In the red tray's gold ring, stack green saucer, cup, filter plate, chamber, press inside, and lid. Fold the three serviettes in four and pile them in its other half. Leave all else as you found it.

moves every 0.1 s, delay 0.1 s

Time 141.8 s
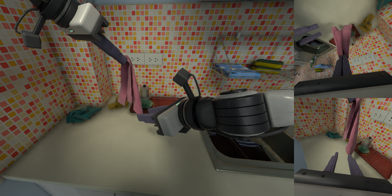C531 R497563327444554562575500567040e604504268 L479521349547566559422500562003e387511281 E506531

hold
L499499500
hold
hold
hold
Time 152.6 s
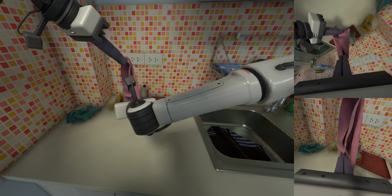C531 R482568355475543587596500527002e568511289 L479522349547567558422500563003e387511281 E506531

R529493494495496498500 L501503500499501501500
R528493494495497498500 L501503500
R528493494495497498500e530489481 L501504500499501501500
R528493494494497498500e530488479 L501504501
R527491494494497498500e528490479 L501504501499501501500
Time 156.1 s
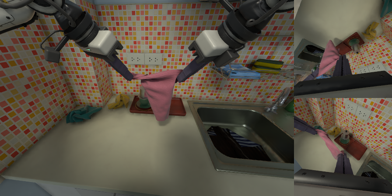C531 R529536342469576557588500547002e608498258 L483536347542576549424500565003e391512286 E506531

hold
hold
hold
hold
hold
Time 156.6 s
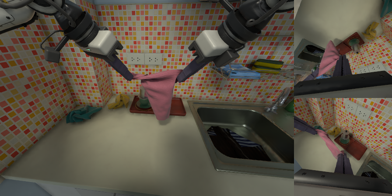C531 R529536342469576557588500547002e608498258 L483536347542576549424500565003e391512286 E506531

hold
hold
hold
hold
hold
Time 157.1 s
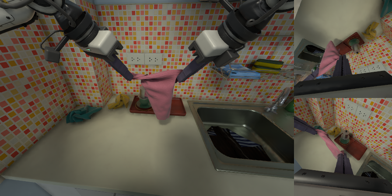C531 R529536342469576557588500547002e608498258 L483536347542576549424500565003e391512286 E506531

hold
hold
hold
Le500494496
Le499486491
Le500481488
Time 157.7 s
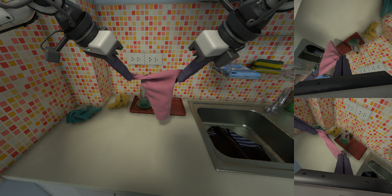C531 R529536342469576557588500547002e608498258 L483536347542576549424500565003e391511285 E506531

Le500480486
Le502480486
L500500500e503481486
Le504481486
Le505480486
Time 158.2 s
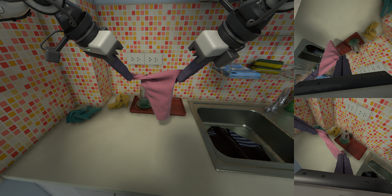C531 R529536342469576557588500547002e608498258 L483536347542576549424500565003e391500277 E506531

Le506482487
hold
hold
hold
hold
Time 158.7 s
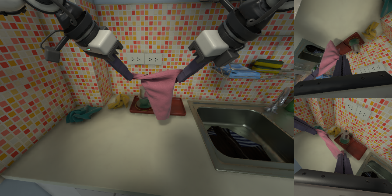C531 R529536342469576557588500547002e608498258 L483535347542576549424500565003e393494272 E506531

hold
R500498501498501499500 L501503501
R499494503497502499500 L504506503501500499500
R498489506495503498500e483488506 L507511505502500498500e501500502
R497485509494504497500 L510515506503500497500e502500503
R496481511493505496500 L513519508504500496500
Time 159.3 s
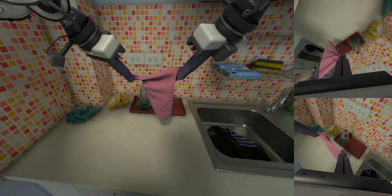C531 R529533344472580554589501545002e604495260 L485538348543575550424500565003e393494273 E506531

R496479511491506495500 L515521510505500496500
R496480510492506496500 L513520509505500496500
R496483509494505497500 L511517507504500497500
R498488506496504498500 L508512505502500498500
R499492504497502499500 L505508503501500499500
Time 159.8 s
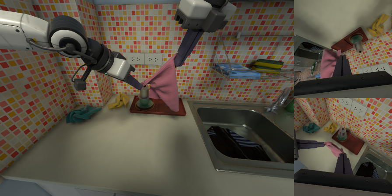C531 R526523349483589543593500536002e586489268 L492549353548567556424500565003e396495277 E506532

R500495502499501499500
L501502500
L500500500500500500500
L500500500
hold
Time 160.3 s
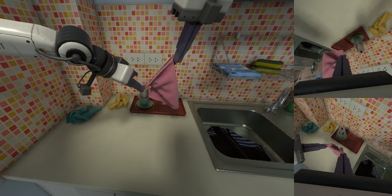C531 R526521350486590541594500534002e581488269 L494551354549566557424500565003e396496278 E506531

hold
L500500500500500500529
hold
hold
hold
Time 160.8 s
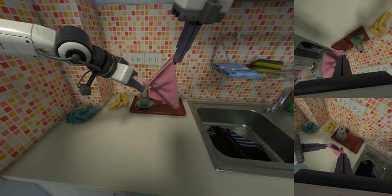C531 R526521350486590541594500534002e581488269 L494551354549566557424500565003e396496278 E506531

hold
R500500500
L500500500
hold
hold
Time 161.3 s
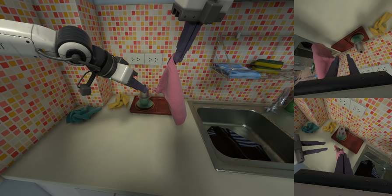C531 R526521350486590541594500534002e581488269 L494551354549566557424500565032e396496278 E506531

R500500500499500500500
hold
L500501499
L501504498501500499500
L503508496e497506503
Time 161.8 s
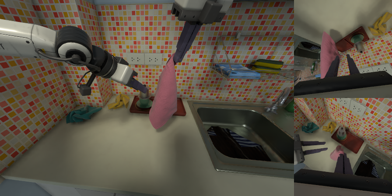C531 R526521350485590541594500534002e581488269 L494551353549566557424500565032e396496278 E506531

L504512494502501498500e495509504
L505516492503501498500e495508503
R500500500 L506520489503501497500e497508504
L507522488503502497500e496510505
L507523488504502497500e496515508
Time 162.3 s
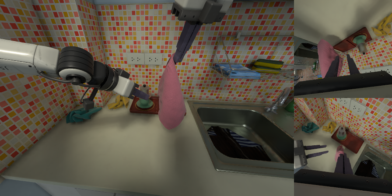C531 R526521350486590541594500534002e581488269 L496558350552562559425500566032e394499280 E506531

L507521489504502497500
L507518490503501497500
L505514492502501497500
L503509494502501498500
L502505497
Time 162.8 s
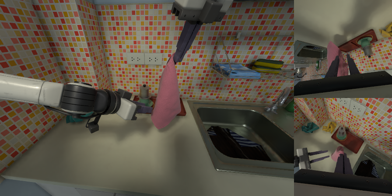C531 R526521350486590541594500534002e581488269 L500569344557555561427501568032e392509285 E506531

hold
hold
L500500500
hold
hold
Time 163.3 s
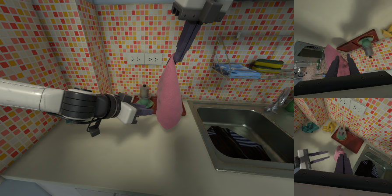C531 R526521350486590541594500534002e581488269 L500570343558554561427500568032e392511286 E506531

hold
hold
hold
hold
hold
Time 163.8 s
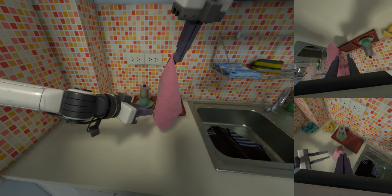C531 R526521350486590541594500534002e581488269 L500570343558554561427500568032e392511286 E506531

hold
hold
hold
hold
hold
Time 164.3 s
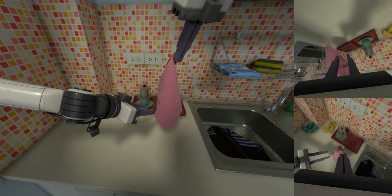C531 R526521350486590541594500534002e581488269 L500570343558554561427500568032e392511286 E506531

hold
hold
hold
hold
hold
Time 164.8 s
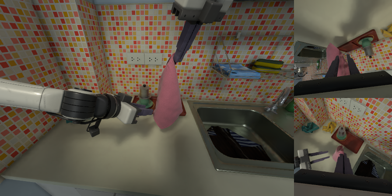C531 R526521350486590541594500534002e581488269 L500570343558554561427500568032e392511286 E506531

hold
hold
hold
hold
hold
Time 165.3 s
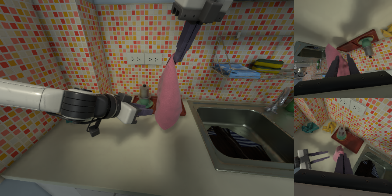C531 R526521350486590541594500534002e581488269 L500570343558554561427500568032e392511286 E506531

hold
hold
hold
hold
hold
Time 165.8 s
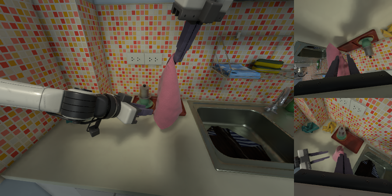C531 R526521350486590541594500534002e581488269 L500570343558554561427500568032e392511286 E506531

hold
hold
hold
hold
hold
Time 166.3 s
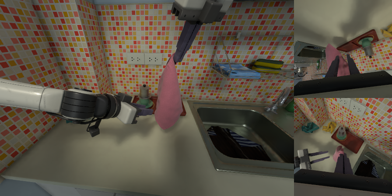C531 R526521350486590541594500534002e581488269 L500570343558554561427500568032e392511286 E506531

hold
hold
hold
hold
hold
